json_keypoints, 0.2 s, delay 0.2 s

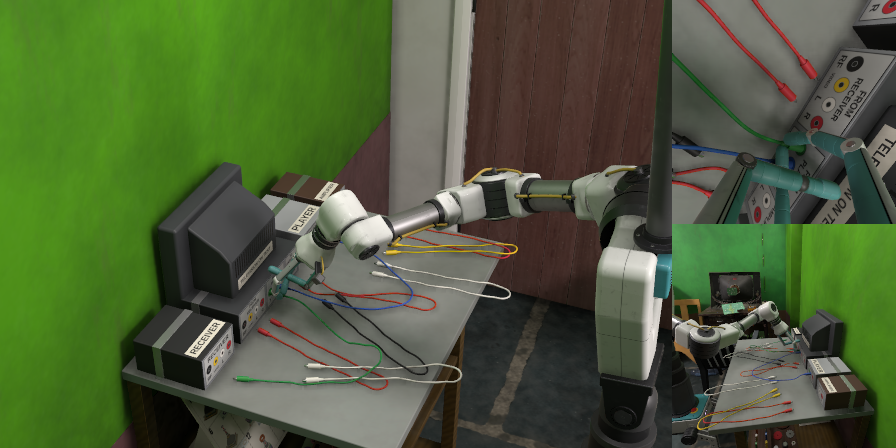R 763 -87 44, 50 0 -86, 86 0 50, 33, tips 0 53 154, 8 2 198, -7 1 198. Base. Camera -83 1517 1454, 34 -76 -56, -92 -40 -1
{"arm": {"points": [702.9, -86.4, 147.3, 740.5, -86.8, 30.3, 786.3, -86.9, 57.1], "thumb": [0.0, 53.4, 154.1], "index": [8.4, 1.5, 198.1], "middle": [-6.8, 1.3, 197.9]}, "base": [0.0, 0.0, 0.000]}

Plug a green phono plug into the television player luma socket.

{"arm": {"points": [699.8, -86.0, 147.8, 738.3, -86.4, 31.2, 783.6, -86.5, 58.0], "index": [2.1, 5.7, 196.2], "middle": [-2.6, 6.8, 195.9]}, "base": [0.1, -0.1, 0.000]}
